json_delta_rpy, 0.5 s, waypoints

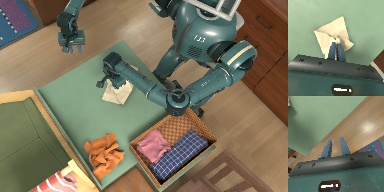R 503 -320 99, 0 0 -100, 87 -50 0, 27. L 447 -78 59, 0 0 -100, 1 -100 0, 6. Base. Camera 734 437 1212, -28 -31 -91, -79 61 4

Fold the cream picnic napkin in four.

{"right": {"position": {"x": 19.1, "y": 28.8, "z": -5.6}, "rotation": {"roll": 0.0, "pitch": -0.3, "yaw": -17.6}}, "left": {"position": {"x": -4.1, "y": 17.6, "z": 17.4}, "grip": 0.06}}
